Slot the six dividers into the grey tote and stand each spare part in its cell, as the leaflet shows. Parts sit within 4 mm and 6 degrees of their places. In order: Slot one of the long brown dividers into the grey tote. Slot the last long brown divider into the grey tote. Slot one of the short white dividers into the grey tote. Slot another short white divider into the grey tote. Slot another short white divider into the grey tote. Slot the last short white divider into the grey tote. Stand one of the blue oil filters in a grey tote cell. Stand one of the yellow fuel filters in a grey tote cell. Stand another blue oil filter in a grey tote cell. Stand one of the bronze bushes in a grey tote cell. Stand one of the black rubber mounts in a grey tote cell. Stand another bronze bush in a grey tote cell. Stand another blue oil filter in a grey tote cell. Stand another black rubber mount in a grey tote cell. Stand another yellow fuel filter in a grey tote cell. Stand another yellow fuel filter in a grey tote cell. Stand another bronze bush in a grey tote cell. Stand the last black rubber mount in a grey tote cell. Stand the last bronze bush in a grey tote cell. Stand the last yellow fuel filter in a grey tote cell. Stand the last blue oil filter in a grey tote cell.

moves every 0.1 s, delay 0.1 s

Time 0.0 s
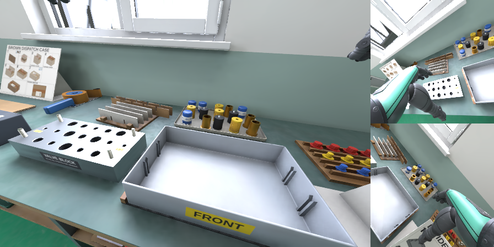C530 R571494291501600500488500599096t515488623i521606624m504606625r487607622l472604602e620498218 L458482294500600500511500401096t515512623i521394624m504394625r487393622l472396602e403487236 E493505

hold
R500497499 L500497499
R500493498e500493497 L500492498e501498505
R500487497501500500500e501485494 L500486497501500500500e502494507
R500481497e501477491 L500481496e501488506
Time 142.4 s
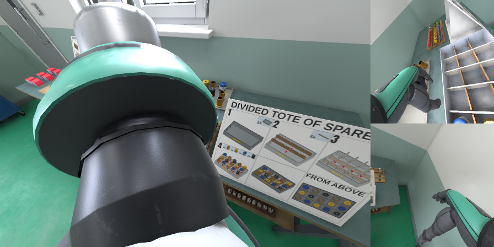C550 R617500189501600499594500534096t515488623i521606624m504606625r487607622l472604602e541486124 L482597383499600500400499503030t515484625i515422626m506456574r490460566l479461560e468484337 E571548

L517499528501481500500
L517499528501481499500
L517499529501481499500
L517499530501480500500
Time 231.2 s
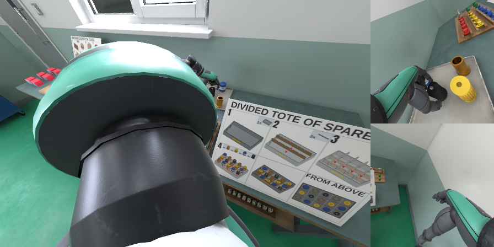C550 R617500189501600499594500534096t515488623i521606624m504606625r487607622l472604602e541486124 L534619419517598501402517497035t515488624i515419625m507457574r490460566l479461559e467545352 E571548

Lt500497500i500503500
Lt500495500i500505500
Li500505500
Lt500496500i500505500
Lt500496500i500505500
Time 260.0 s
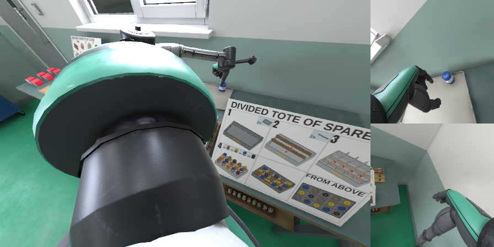C550 R617500189501600499594500534096t515488623i521606624m504606625r487607622l472604602e541486124 L545597411500599516501516401028t515483625i515423625m506457574r490460566l478461559e465533353 E571548

L519504548501483499500
L517511542501486500500
L511518526502491500500
L505517511
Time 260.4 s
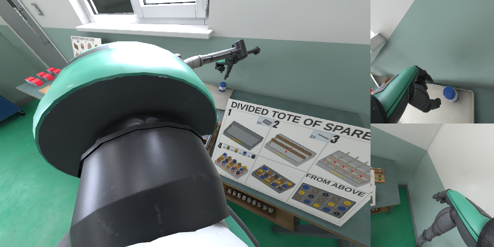C550 R617500189501600499594500534096t515488623i521606624m504606625r487607622l472604602e541486123 L552599428496599514525515404028t515483625i515423625m506457574r490460566l478461559e486550352 E571548

L501509504502499500500
hold
hold
hold
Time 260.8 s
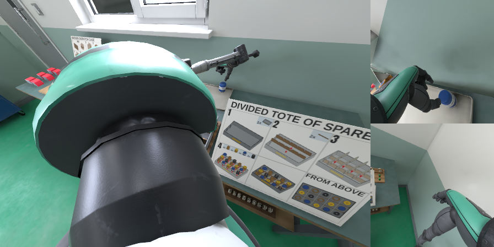C550 R617500189501600499594500534096t515488623i521606624m504606625r487607622l472604602e541486124 L553604431496599515528516405028t515483625i515423625m506457574r490460566l478461559e491553351 E571548

hold
hold
L500499501
hold
hold
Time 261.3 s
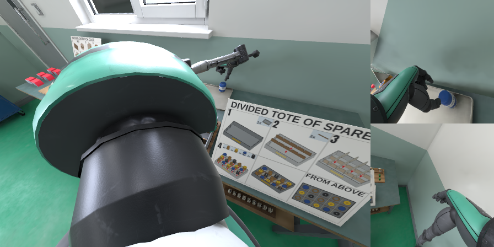C550 R617500189501600499594500534096t515488623i521606624m504606625r487607622l472604602e541486124 L553604431496599516528517405028t515483625i515423625m506457574r490460566l478461559e491553351 E571548

hold
L501509498501500500500t500506500i500495500
L502519497
L503525496
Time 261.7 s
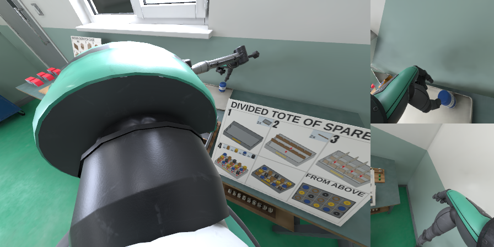C550 R617500189501600499594500534096t515488623i521606624m504606625r487607622l472604602e541486124 L553605431496599516528517406029t515484625i515422625m506457574r490460566l478461559e491554351 E571548

L503525497
L502523498e506505497
L500519500
L500510500
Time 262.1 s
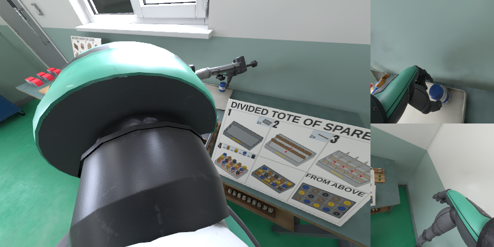C550 R617500189501600499594500534096t515488623i521606624m504606625r487607622l472604602e541486124 L554616430495598517528517406036t515489625i515418625m506457574r490460566l478461559e494557350 E571548

L500504500
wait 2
Lt500496500i500503500
Lt500494500i500505500
Lt500494500
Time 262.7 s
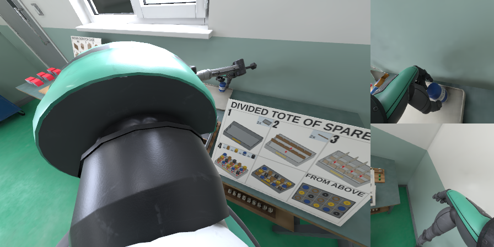C550 R617500189501600499594500534096t515488623i521606624m504606625r487607622l472604602e541486124 L554618430495598517528517406035t515488625i515419625m506457574r490460566l478461559e495558349 E571548

Lt500495500i500505500
Lt500496500i500505500
Lt500496500i500505500
Lt500500499i500505500
Lt500497499i500503499
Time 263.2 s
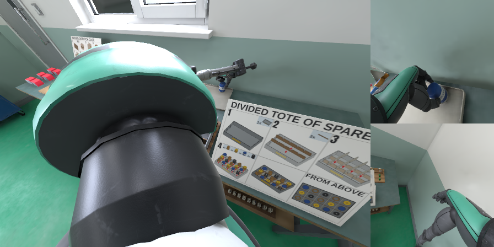C550 R617500189501600499594500534096t515488623i521606624m504606625r487607622l472604602e541486124 L554618430496598517528517406025t515482625i515425626m506457574r490460566l478461559e495558349 E571548

Lt501493499i501507499m500500498r500500498l501499498
Lt501487498i501510498m501500497r500500497
L500498500l501499497
L500487499t501488498i501511498m500500497r500500497
L500474499m500500497r500500497l500500498
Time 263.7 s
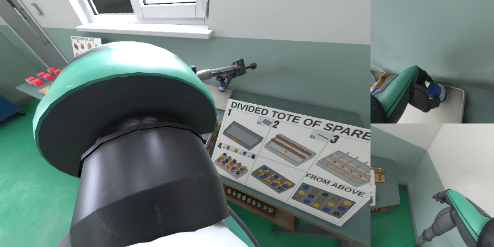C550 R617500189501600499594500534096t515488623i521606624m504606625r487607622l472604602e541486124 L554618430495598517528517406023t515480624i516427625m507457571r490460563l479460557e495558349 E571548

L498461497500502501500m500500497l500500498
L497456494500505501500m500500497r500500497l500500498
L494462490500511500500
L493474484500517500500m500500497r500500497l500499498
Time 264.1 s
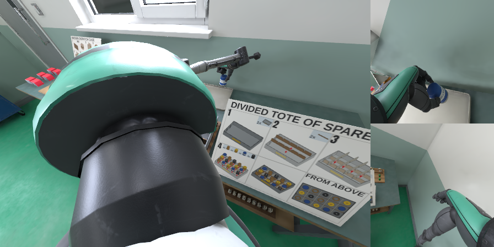C550 R617500189501600499594500534096t515488623i521606624m504606625r487607622l472604602e541486124 L554602429496598517523518404023t515480624i516427625m506457567r490460560l479460554e489553352 E571548

L491485480500520500500
L490491477499521501500
L489496475499521501500m500499498r499499498l500499498
L489498475499521500500
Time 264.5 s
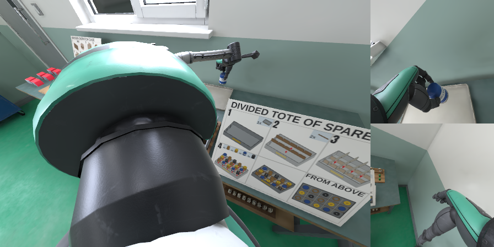C550 R617500189501600499594500534096t515488623i521606624m504606625r487607622l472604602e541486124 L550597421500598518497518402023t515480624i516427625m506457565r491460558l479459552e473542354 E571548

L489500475499520500500
L489500476499520500500m500499499r500498499
L489500477498520500500
L489499477498520500500e481467489
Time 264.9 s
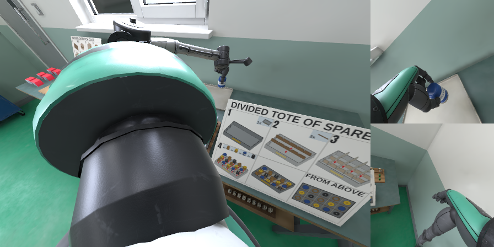C550 R617500189501600499594500534096t515488623i521606624m504606625r487607622l472604602e541486124 L546596411505598518469519407024t515480624i516427625m506455563r490458556l478458551e461526352 E571548

L489499478499520500500
L490500478499521500500
L489500478499521501500
L490500478499520500500
